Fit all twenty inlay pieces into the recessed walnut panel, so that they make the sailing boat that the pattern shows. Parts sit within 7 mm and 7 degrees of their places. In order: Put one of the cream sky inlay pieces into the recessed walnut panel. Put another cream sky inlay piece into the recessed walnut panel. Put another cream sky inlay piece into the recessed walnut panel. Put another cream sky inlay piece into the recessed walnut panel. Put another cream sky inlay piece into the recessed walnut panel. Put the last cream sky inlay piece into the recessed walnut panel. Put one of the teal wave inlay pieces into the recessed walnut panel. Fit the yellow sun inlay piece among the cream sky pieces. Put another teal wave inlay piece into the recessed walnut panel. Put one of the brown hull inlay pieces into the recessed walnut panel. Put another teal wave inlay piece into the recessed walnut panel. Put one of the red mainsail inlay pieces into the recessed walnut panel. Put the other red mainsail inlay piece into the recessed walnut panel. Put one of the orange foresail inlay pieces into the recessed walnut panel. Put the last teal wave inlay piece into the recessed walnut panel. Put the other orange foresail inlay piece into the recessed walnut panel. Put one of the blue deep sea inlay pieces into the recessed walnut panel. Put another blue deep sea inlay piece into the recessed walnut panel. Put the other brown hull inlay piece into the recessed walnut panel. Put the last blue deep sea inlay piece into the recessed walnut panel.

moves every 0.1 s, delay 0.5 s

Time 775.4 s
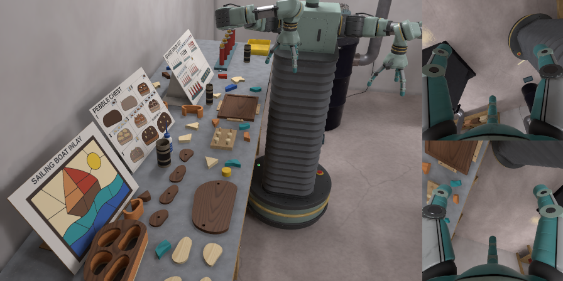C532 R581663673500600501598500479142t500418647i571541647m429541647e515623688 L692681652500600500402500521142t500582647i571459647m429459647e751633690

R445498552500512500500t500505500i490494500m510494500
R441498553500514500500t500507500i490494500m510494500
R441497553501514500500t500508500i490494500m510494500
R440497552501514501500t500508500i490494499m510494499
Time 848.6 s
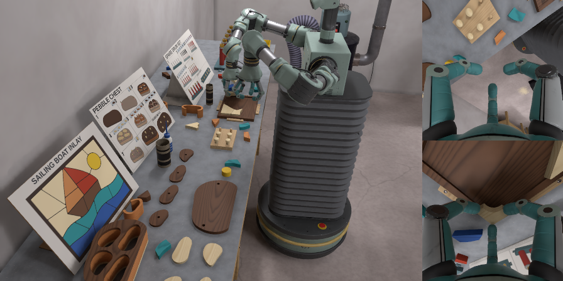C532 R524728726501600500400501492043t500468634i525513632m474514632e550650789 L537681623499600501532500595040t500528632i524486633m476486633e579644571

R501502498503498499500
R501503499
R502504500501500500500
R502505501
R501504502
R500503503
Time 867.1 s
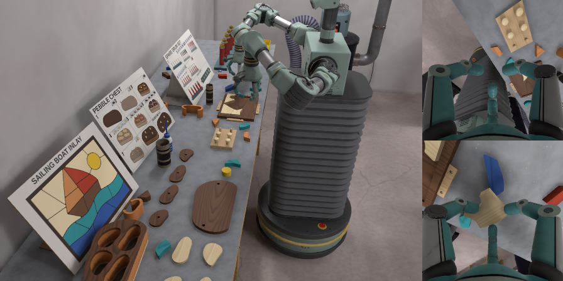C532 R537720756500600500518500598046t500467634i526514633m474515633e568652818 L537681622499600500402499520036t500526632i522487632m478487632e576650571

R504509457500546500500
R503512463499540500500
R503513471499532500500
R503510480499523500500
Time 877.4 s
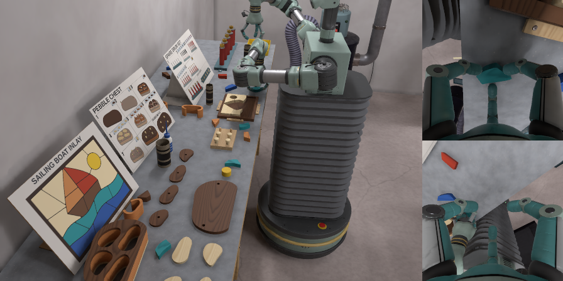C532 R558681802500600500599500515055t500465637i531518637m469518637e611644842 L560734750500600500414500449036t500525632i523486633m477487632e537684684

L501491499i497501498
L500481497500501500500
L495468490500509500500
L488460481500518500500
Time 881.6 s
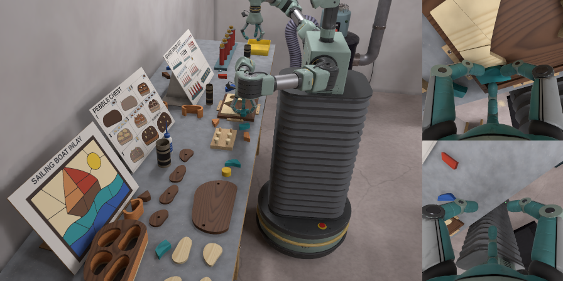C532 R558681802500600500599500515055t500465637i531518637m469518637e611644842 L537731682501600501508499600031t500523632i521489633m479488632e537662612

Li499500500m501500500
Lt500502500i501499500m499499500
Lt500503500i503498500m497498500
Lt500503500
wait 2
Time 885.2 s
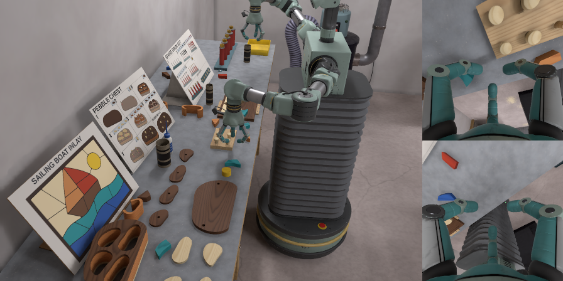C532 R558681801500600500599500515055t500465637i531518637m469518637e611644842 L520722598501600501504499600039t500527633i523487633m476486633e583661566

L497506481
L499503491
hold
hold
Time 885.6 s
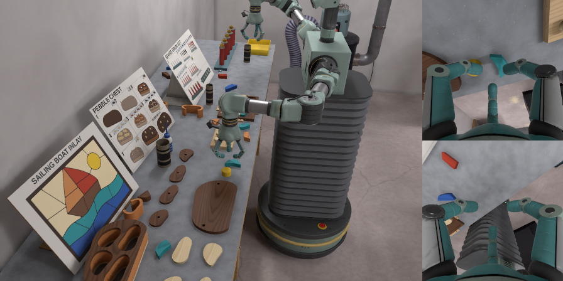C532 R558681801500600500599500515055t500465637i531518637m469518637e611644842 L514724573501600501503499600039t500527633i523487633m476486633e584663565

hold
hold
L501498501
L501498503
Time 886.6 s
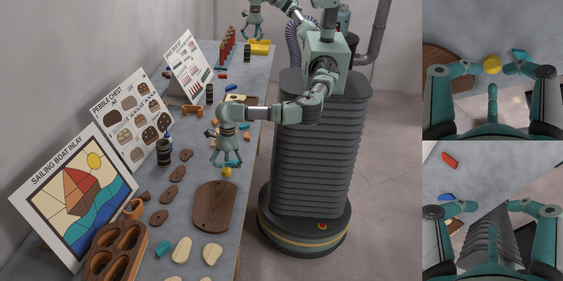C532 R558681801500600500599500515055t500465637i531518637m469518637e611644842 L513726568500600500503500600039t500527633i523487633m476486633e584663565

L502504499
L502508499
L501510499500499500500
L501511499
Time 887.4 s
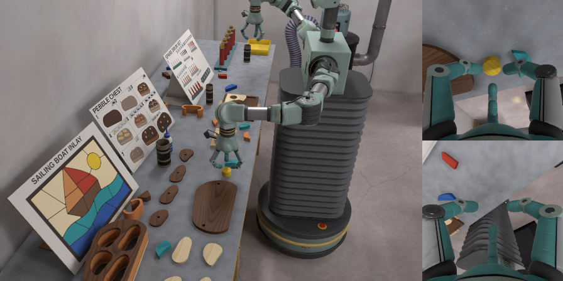C532 R558681801500600500599500515055t500465637i531518637m469518637e611644842 L513728568500600500503500600039t500527633i523487633m476486633e583664565

hold
hold
Lt500495500i496502500m504502500
L501499500t500494500i495503500
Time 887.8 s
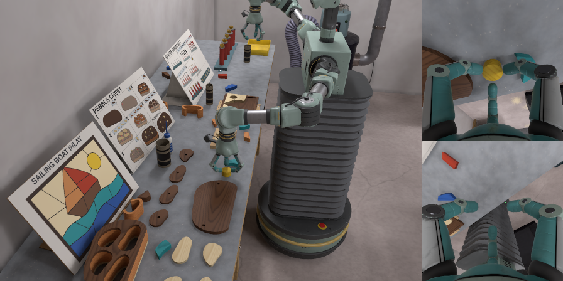C532 R558681801500600500599500515055t500465637i531518637m469518637e611644842 L513732568500600500502500600039t500527633i523487633m476486633e583665565

Lm504502500
Lt500501499i499500499m501500499
Lt500499498i497502498m503502498
hold
L501498500m503502499
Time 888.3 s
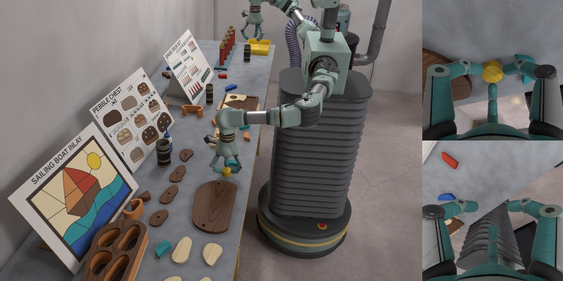C532 R558681801500600500599500515055t500465637i531518637m469518637e611644842 L513733568500600500502500600034t500525633i522488633m478487633e583665565

L501491501
L502481503i497501499
L503467513500498501500
L504458526500495501500
L505464547500490500500
L506476564500487500500e490488506
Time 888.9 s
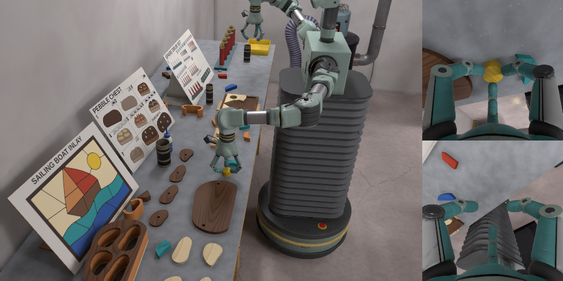C532 R558681801500600500599500515055t500465637i531518637m469518637e611644842 L513732568500600500502500600031t500524632i520489632m479488632e583665565

L507488574500485500500
L508493576500485500500
L509496577501484499500
L509498577501484500500
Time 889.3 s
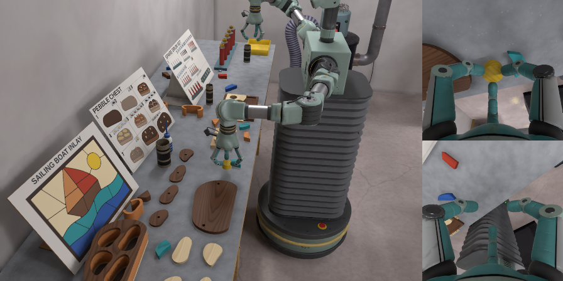C532 R558681801501600500599500515055t500465637i531518637m469518637e611644842 L514721574499600500498500600031t500524632i520489633m479488633e584662565

L509499577501484500500
L509499577501484500500
L509499577501484500500
L508499576501484500500
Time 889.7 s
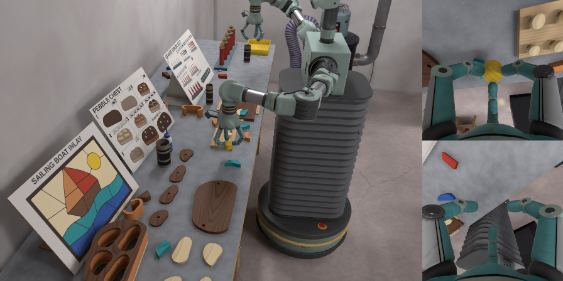C532 R558681801500600500599500515055t500465637i531518637m469518637e611645842 L516717600499600499480501598031t500524632i520489633m479488633e578659569

L508500576501484500500e455495543
L508500576501484500500e455497548
L509500577500484500500
L509500576500484500500
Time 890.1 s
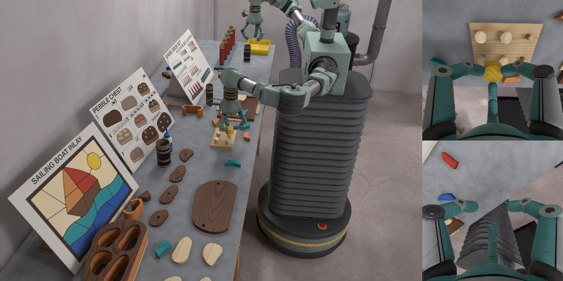C532 R558681801500600500599500515055t500465637i531518637m469518637e611645842 L519717628500600499461500592031t500524632i520489633m479488633e564657577

L509500576501484500500
L508500576501484500500
L508500576501485500500
L508501575501485501500
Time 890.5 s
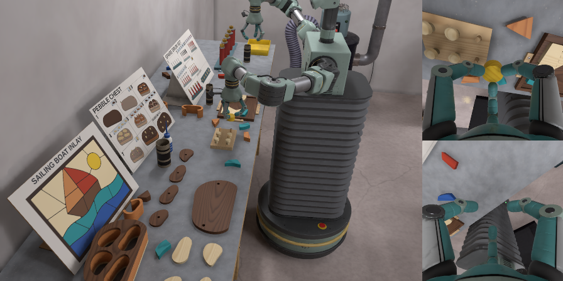C532 R558681801501600500599500515055t500465637i531518637m469518637e611644842 L521717655500600500444500583031t500524632i520489633m479488633e548656594

L508503573501485501500
L508505569501485501500
L507511558501488500500
L506514545501491500500
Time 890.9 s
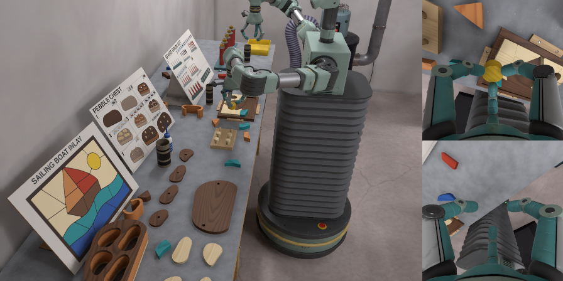C532 R558681802501600500599500515055t500465637i531518637m469518637e611645842 L524718683500600499429501570031t500524632i520489633m479488633e535657618

L504514529501494500500
L503509518500496501500
L501504508
hold
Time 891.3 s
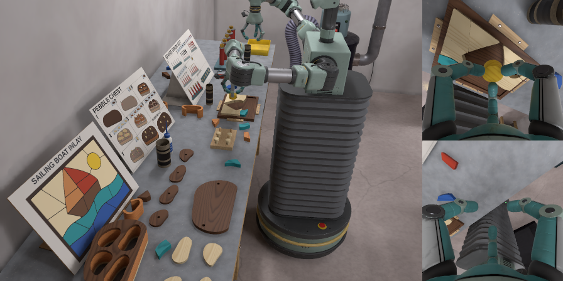C532 R558681802500600500599500515055t500465637i531518637m469518637e611644842 L527720712500600499416500555031t500524632i520489633m479488633e530660642

L501499499501500500500i498502499
hold
hold
L501499499
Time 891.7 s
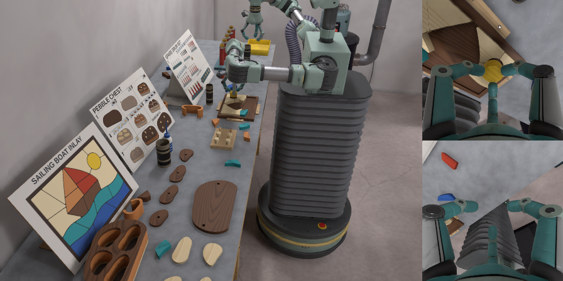C532 R558681802500600500599500515055t500465637i531518637m469518637e611644842 L527724721500600499413500549031t500524632i520489633m479488633e529663651

hold
L501499498
L501499497
hold
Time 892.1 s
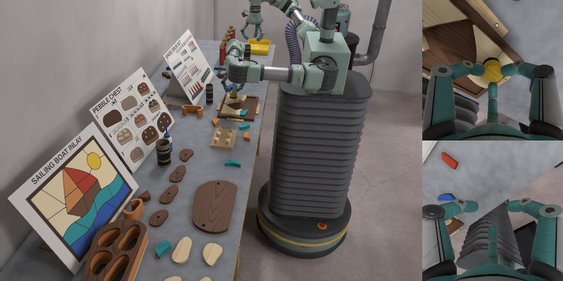C532 R558681802500600500599500515055t500465637i531518637m469518637e611644842 L527724721500600500413500549031t500524632i520489633m479488632e529664651

hold
hold
L501500499500500499500
L502502499499500499500
L502503499499500499500
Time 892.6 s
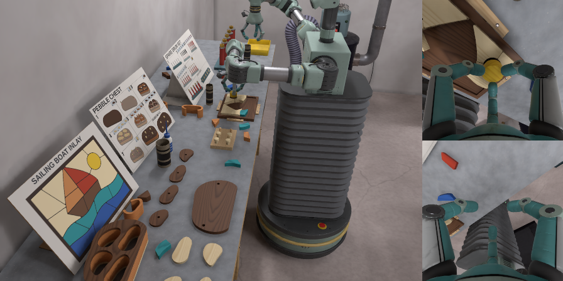C532 R558681802500600500599500515055t500465637i531518637m469518637e611644842 L527725721500600500413500549031t500524632i520489633m479488632e529664651

L501502498
L501501498500500499500
hold
hold
hold
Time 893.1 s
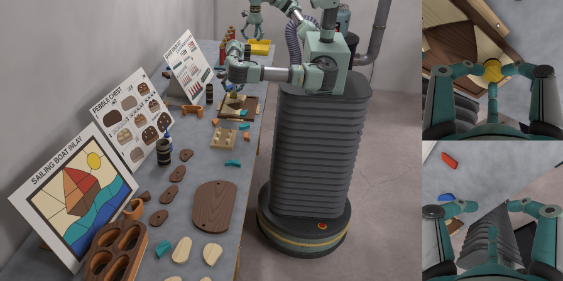C532 R558681802500600500599500515055t500465637i531518637m469518637e611644842 L528725721501600499413501549031t500524632i520489633m479488632e529664651

hold
hold
hold
L500498499
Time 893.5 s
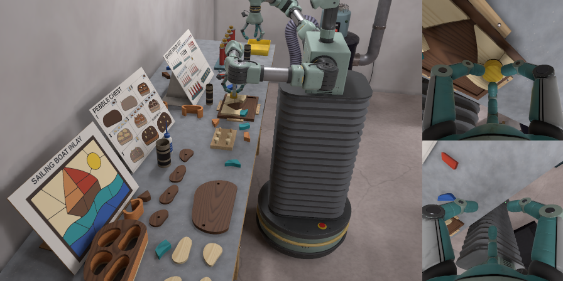C532 R558681802500600500599500515055t500465637i531518637m469518637e611644842 L528726721502600499413502549031t500524632i520489633m479488632e529665651

hold
hold
L501500499
L501501499
hold
L501501499
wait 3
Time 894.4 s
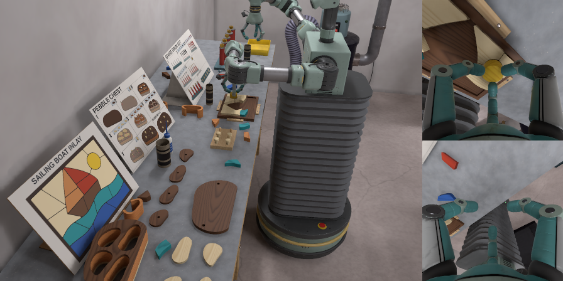C532 R558681802500600500599500515055t500465637i531518637m469518637e611644842 L527726721502600499413502549031t500524632i520489633m479488632e529665651

L501502499
L501505499501500500500
L501507499
L500506498
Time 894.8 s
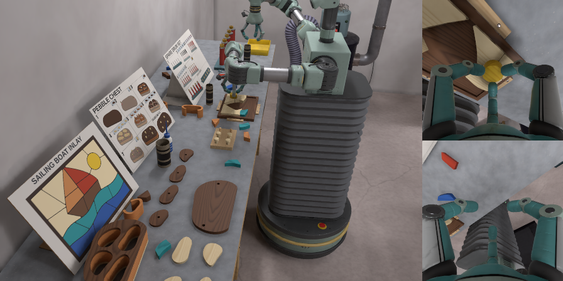C532 R558681802500600500599500515055t500465637i531518637m469518637e611644842 L527727721502600499413502549031t500524632i520489633m479488632e529665651

L501504498
L501502499
hold
hold
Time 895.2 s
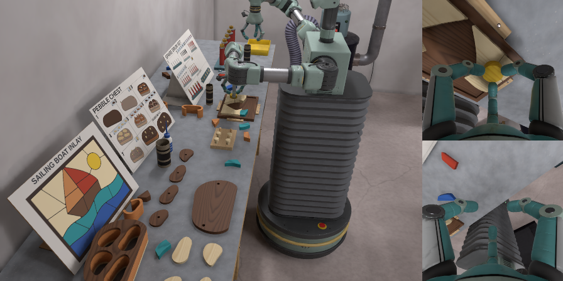C532 R558681802500600500599500515055t500465637i531518637m469518637e611644842 L527729721502600500413502549031t500524632i520489633m479488632e529667651

L501499499
hold
hold
Lt500499500i499501500m501501499
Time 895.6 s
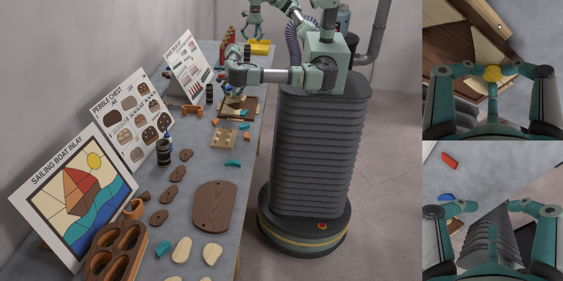C532 R558681802500600500599500515055t500465637i531518637m469518637e611644842 L527730721502600500413502549031t500524632i520489633m479488632e529668651

Lt500499500i499500500m501500500
Lt500502500i501499500m499499500
Lt500503500i503499500m497498500
hold
Li502499500
Li501499500
hold
L501497499i500499500
L501495499
L501493499
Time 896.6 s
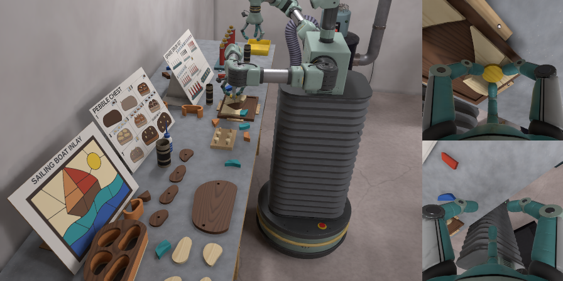C532 R558681802500600500599500515055t500465637i531518637m469518637e611644842 L527730721502600500413502549037t500527632i523488633m477487633e529668651

L501491499
L501491499
hold
hold
hold
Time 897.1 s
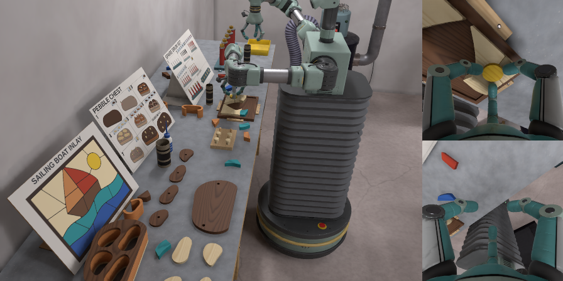C532 R558681802500600500599500515055t500465637i531518637m469518637e611644842 L527729721502600500413502549038t500527632i523487633m476486633e529667651

L500494493
L500488484500501501500
L500486466500503501500
L500487448500505500500e504493451
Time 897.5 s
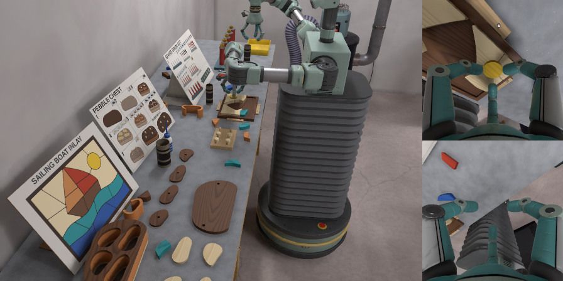C532 R558681802500600500599500515055t500465637i531518637m469518637e611644842 L527727721502600500413502549038t500527632i523487633m476486633e529666651

L499492433500507499500e508497438
L499495425500507500500
L498497422500508500500
L499497421500508500500
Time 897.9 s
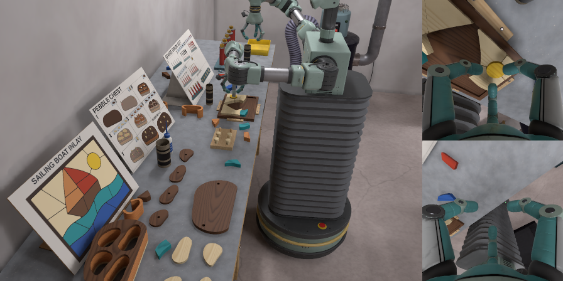C532 R558681802500600500599500515055t500465637i531518637m469518637e611644842 L527724716501600500414501551038t500527632i523487633m476486633e529663646

L499497421500508500500
L499498421500507500500
L498498421500507500500
L498498421500508500500
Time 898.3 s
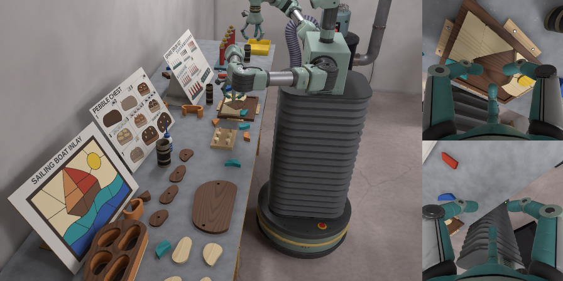C532 R558681801500600500599500515055t500465637i531518637m469518637e611644842 L526722691501600500419501558038t500527632i523487633m476486633e534662621

L498498421499508500500
L498498421499508500500
L498498421499508500500
L499498422500508501500
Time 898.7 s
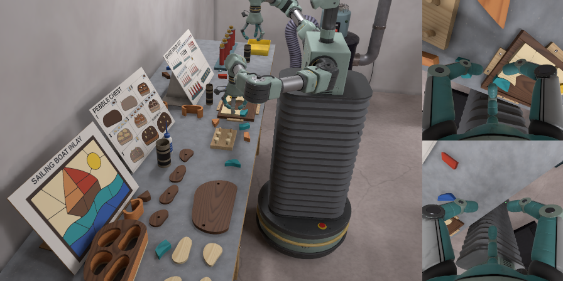C532 R558681802500600500599500515055t500465637i531518637m469518637e611645842 L525722659501600501425500566038t500527632i523487633m476486633e547660595

L499499422500508501500
L499500422499508501500
L498501424499507500500
L498503428499507500500
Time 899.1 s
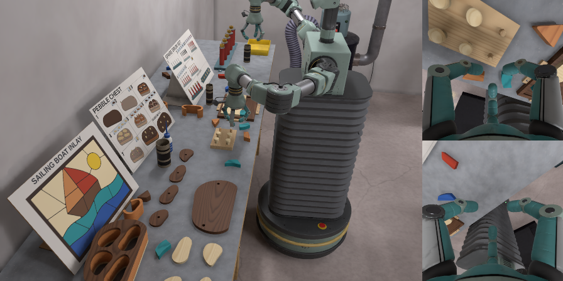C532 R558681801500600500599500515055t500465637i531518637m469518637e611645842 L524721630501600500432500574038t500527632i523487633m476486633e565660576

L498507439499506500500
L500511451499505500500
L500511467499504500500
L501508479
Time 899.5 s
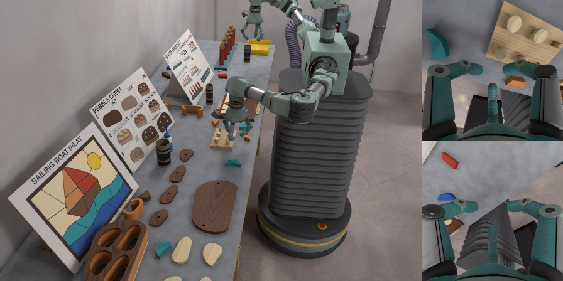C532 R558681801500600500599500515055t500465637i531518637m469518637e611645842 L523722602500600501439499579038t500527632i523487633m476486633e582663566

L500504491
L501501497
hold
hold
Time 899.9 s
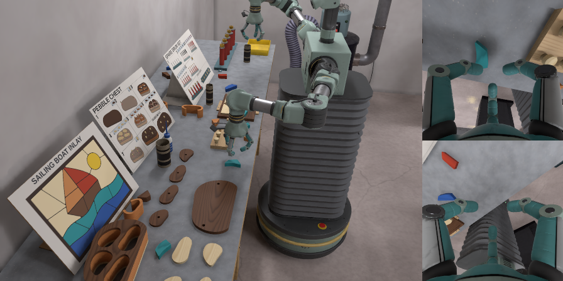C532 R558681801500600500599500515055t500465637i531518637m469518637e611645842 L523726586500600500444500583038t500527632i523487633m476486633e589666563

hold
hold
L501498502
hold
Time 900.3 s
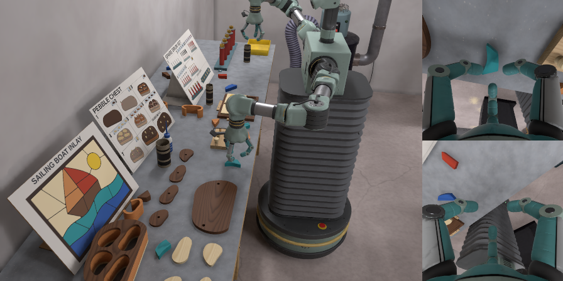C532 R558681801500600500599500515055t500465637i531518637m469518637e611645842 L522727584500600500445500583038t500527632i523487633m476486633e590666563

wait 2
L501501500t500499500i499500500m501500500
L501504500t500498499i497502498m503502498
L501508499500501500500t500499500i499500500m501500500
L500510500t500498500i497502499m502501499
L501511500
L501510500t500500501i501500501m500500501
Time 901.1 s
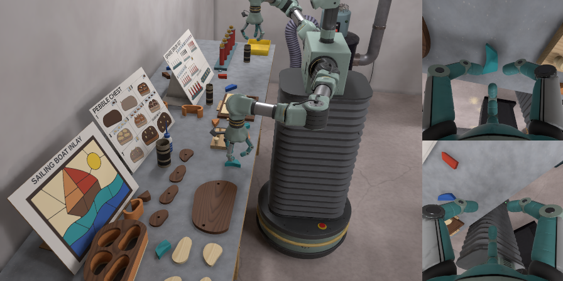C532 R558681801500600500599500515055t500465637i531518637m469518637e611645842 L522727584500600500444500583038t500527632i523487633m476486633e590666563

L501508500i502499501
L501505500t500501500
hold
hold
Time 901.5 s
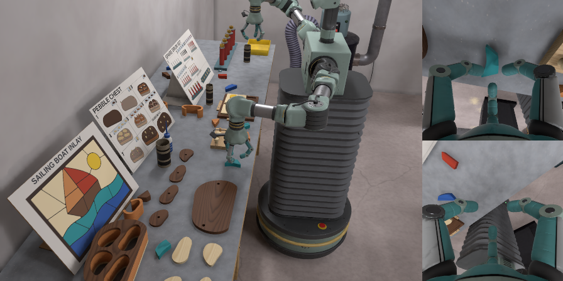C532 R558681801500600500599500515055t500465637i531518637m469518637e611645842 L522730584500600500445500584033t500525632i521488632m478487632e589667563

hold
Lt500495500i496502500m504502500
Lt500494500m504503500
Li495503500m504503500
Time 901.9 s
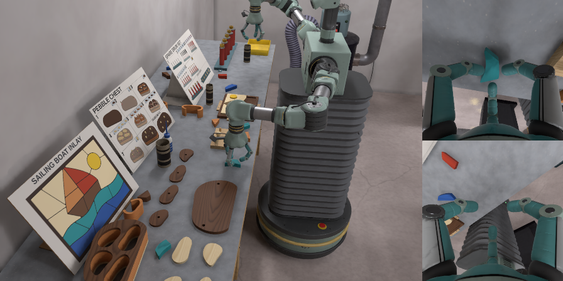C532 R558681801500600500599500515055t500465637i531518637m469518637e611645842 L522733584500600500445500584035t500525633i522488633m478487633e589667563

Lt500497500i495503500m505503500
Lt500502500i499500500m505503500
Lt500501499i498501498m502501498
L501498500t500499498i496502497m502501497
L501491501i497502498m501500498
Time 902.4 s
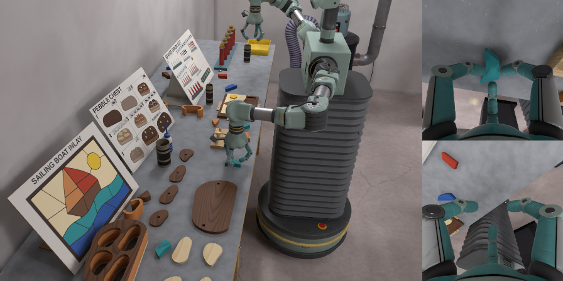C532 R558681801500600500599500515055t500465637i531518637m469518637e611645842 L522733584500600500445500584027t500521632i519489633m481489633e589667563

L501481503500501501500t500497499i497503498
L500467513500505501500
L500458527500511500500
L500463547500520500500i497504498m502501500e480484509
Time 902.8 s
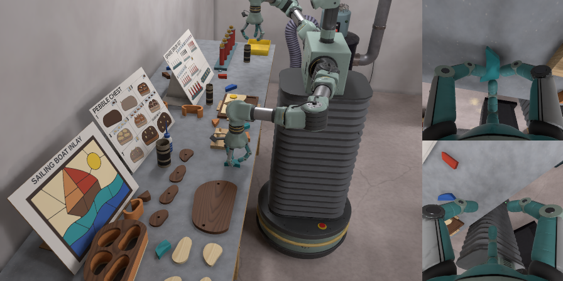C532 R558681801500600500599500515055t500465637i531518637m469518637e611645842 L522733584500600500445500584025t500522632i518489633m484491633e589667563

L501475563500527499500e472482513
L503488572500531499500
L505495575500532499500
L507498575501533500500
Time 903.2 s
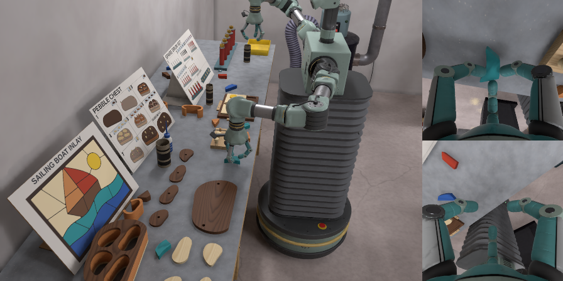C532 R558681801500600500599500515055t500465637i531518637m469518637e611645842 L522724588499600500450500587025t500522633i518489633m484491632e589665563

L509499575501533500500
L511499574501533500500
L513499574501533500500
L515499574501533500500
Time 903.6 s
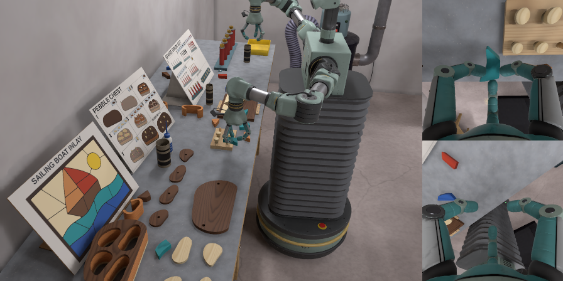C532 R558681801501600500599500515055t500465637i531518637m469518637e611645842 L522718608500600500479500598024t500522633i518490633m484491633e578660568

L518500573501532500500m500501499
L520501573501532500500
L522502572501532500500
L523503569501532500500
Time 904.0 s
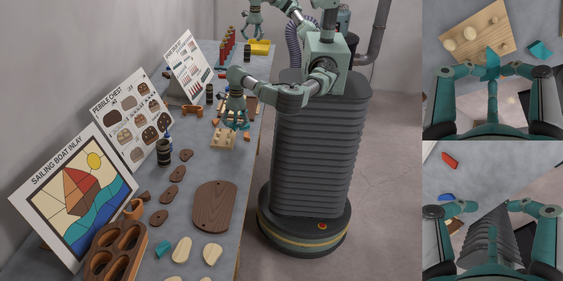C532 R558681801500600500599500515055t500465637i531518637m469518637e611645842 L525718635500600500520500598024t500522633i518490633m484491633e563656579

L523505565500530500500
L521510554500525500500
L518514543501520499500
L513513528501514499500
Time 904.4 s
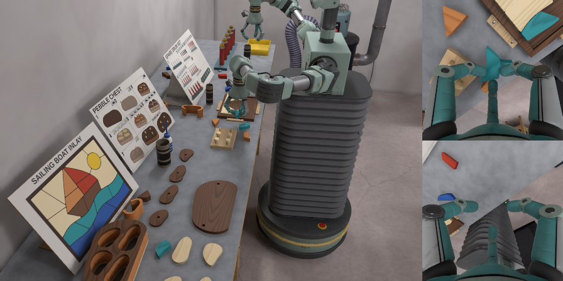C532 R558681801500600500599500515055t500465637i531518637m469518637e611645842 L531718662500600500557500582024t500522633i518490633m484492632e547654597

L508509517501509500500
L504504507
L502501502
hold
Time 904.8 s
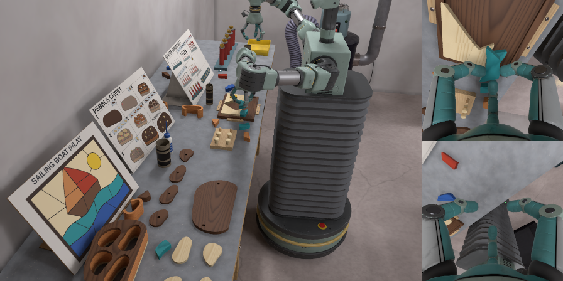C532 R558681802500600500599500515055t500465637i531518637m469518637e611645842 L539721685500600499582500557024t500522633i518490633m484492632e536654617

hold
L501499499
hold
L501499498
